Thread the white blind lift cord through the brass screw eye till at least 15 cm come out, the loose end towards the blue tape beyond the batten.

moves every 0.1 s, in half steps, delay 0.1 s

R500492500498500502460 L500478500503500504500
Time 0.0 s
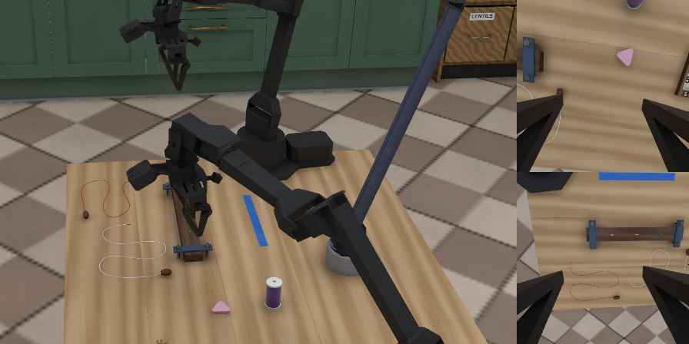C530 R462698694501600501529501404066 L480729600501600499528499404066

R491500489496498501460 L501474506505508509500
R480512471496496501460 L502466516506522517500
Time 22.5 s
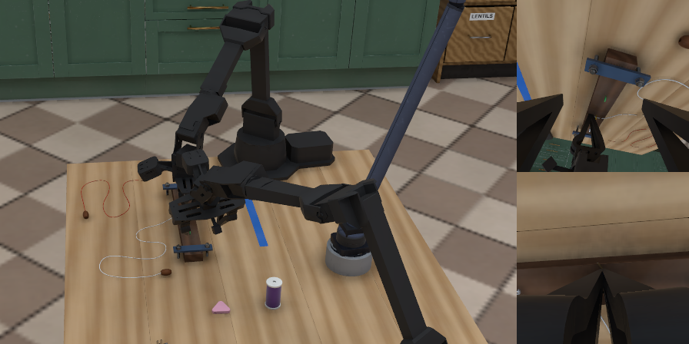C530 R472766664494599508528510404000 L483748631481583552408503461066

R499486496
R506480497494502501500
R518474498
R530470502494504501500
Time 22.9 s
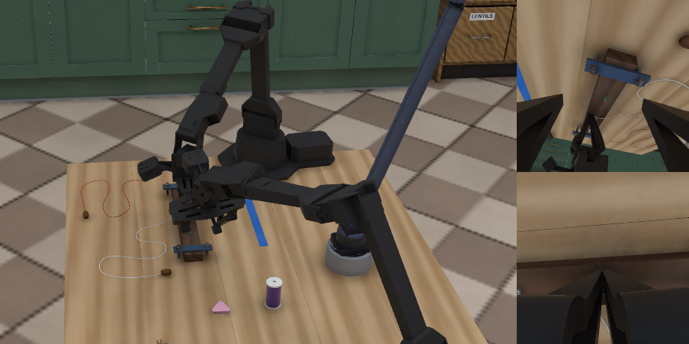C530 R473766664494599508528510404000 L483748631481583552408503461066

R542472504
R544476504
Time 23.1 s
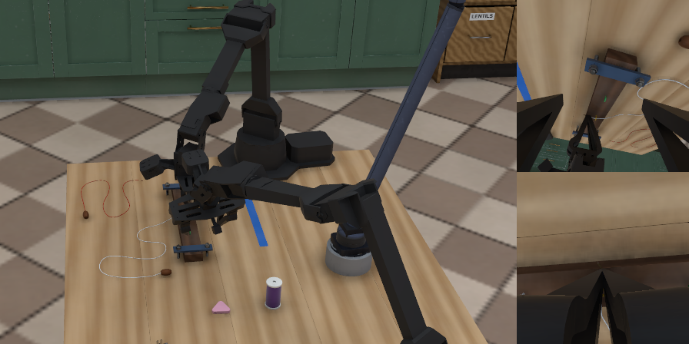C530 R474765665495600508526509404000 L483748631481583552408503461066

R542478504
R528480502
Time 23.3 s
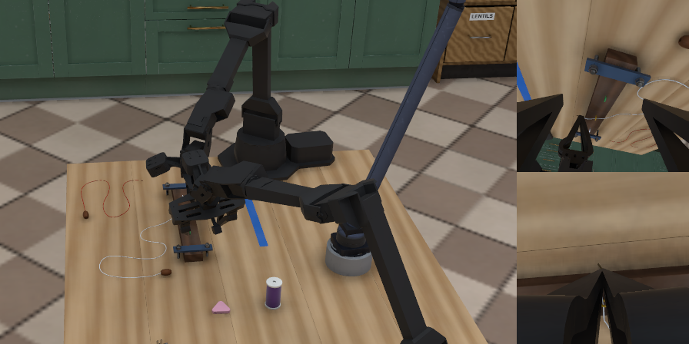C530 R478764666495600508526509404000 L483748631481583552408503461066

R516482500
hold
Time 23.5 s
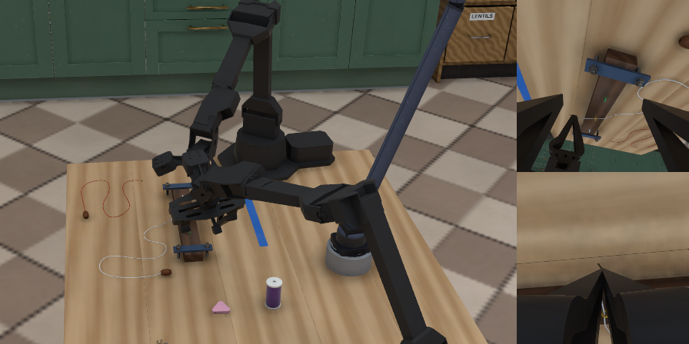C530 R481763666495600508526509404000 L483748631481583552408503461066

hold
R522486499
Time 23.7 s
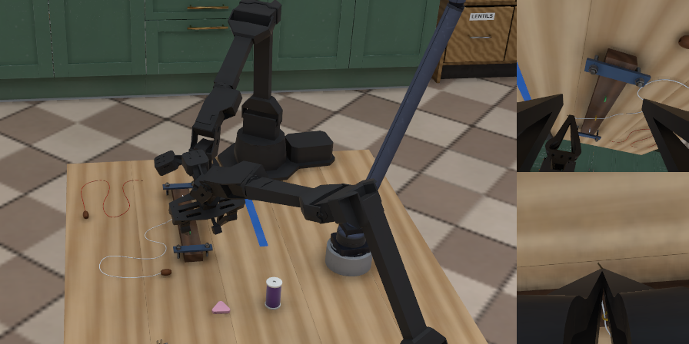C530 R481763666495600508526509404000 L483748631481583552408503461066

R548484502494500501500
R578486508
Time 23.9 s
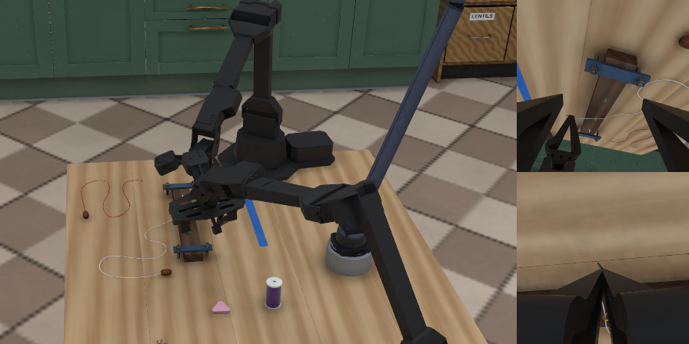C530 R482763667495600508526509404000 L483748631481583552408503461066

R597490513
R607498516
